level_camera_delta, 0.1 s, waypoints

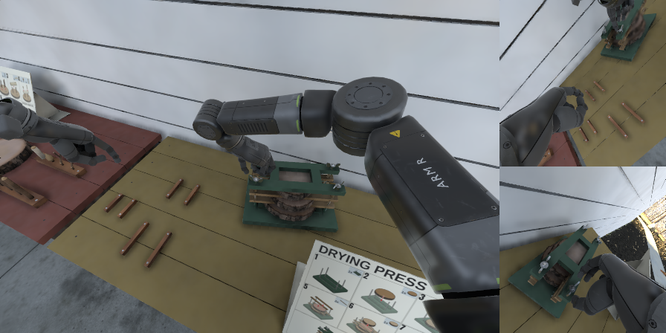R 18 453 405, 0 100 0, 100 0 4, 35, tips 16 21 124, 24 71 125, 5 71 124, -10 40 66, -21 39 59. L -384 347 314, -11 98 -17, -53 -21 -82, 0, tips 33 -78 94, 28 -110 121, 5 -40 64, -10 -37 59, -22 -37 55. Base. Camera 684, 0 73 68, 100 0 0

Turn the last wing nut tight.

R500498502500500500498t500501500i500500500m501499501r500500500l501500500 L499501501500501500500t500500500i501501500m500500500r500500500l500500500 B500500500
